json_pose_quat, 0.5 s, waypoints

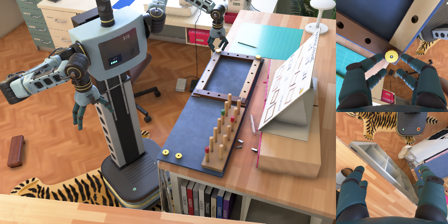R 401 -300 1218, 0 0 -100, 0 100 0, 112, tips 19 -66 131, 19 66 131, -19 66 131, -19 -66 131. L 134 596 973, 0 0 -100, -50 -87 0, 36, tips 19 26 130, 19 -27 131, -19 -19 129, -19 18 129. Base. Camera 1314 -574 2049, -61 40 -69, 62 78 -9
{"right": {"position": [0.401, -0.300, 1.218], "rotation": [0.001, 0.000, -1.000, 0.001], "gripper": 0.112, "thumb": [0.019, -0.066, 0.131], "index": [0.019, 0.066, 0.131], "middle": [-0.019, 0.066, 0.131], "ring": [-0.019, -0.066, 0.131]}, "left": {"position": [0.134, 0.596, 0.973], "rotation": [0.001, 0.967, -0.257, 0.001], "gripper": 0.036, "thumb": [0.019, 0.026, 0.130], "index": [0.019, -0.027, 0.131], "middle": [-0.019, -0.019, 0.129], "ring": [-0.019, 0.018, 0.129]}, "base": [0.000, 0.000, 0.000]}

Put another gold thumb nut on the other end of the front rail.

{"left": {"position": [0.176, 0.537, 1.003], "rotation": [0.001, 0.966, -0.257, 0.001], "gripper": 0.035, "thumb": [0.018, 0.025, 0.131], "index": [0.019, -0.026, 0.131], "middle": [-0.019, -0.024, 0.131], "ring": [-0.019, 0.026, 0.131]}}
